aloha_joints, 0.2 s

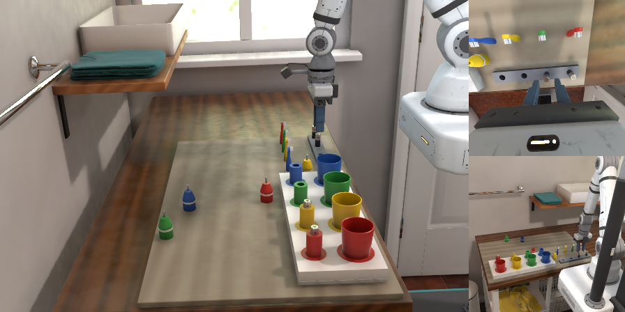R joints 14 25 141 1 14 -15, 383 -80 86, 1 0 -100, 0 -100 0, 31. Torso joints 564. Base. Camera 606 1225 570, 0 -92 -40, -100 1 -4
[0.246, 0.443, 2.453, 0.017, 0.240, -0.257, 0.28, 0.564, 0.000, 0.000, 0.000]

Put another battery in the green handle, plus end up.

[0.245, 0.453, 2.453, 0.015, 0.232, -0.255, 0.28, 0.564, 0.000, 0.000, 0.000]
